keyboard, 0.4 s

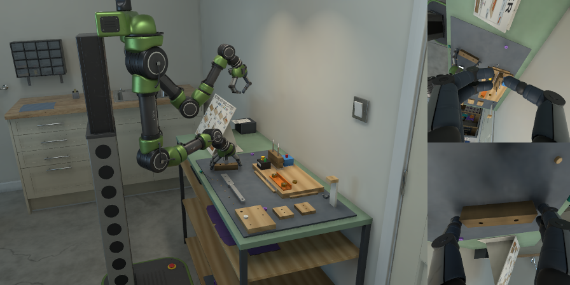R 37 743 1736, -3 87 50, -100 0 -7, 126, tips 0 -75 146, 12 74 147, -12 74 146. L 131 421 1936, 6 99 -10, 86 0 51, 15, tips 0 16 130, 12 -15 131, -12 -16 130. Base. Camera 778, -1 34 94, 100 3 0

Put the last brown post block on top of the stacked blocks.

R> f2 x2 index 0 -9 0 middle 0 -8 0
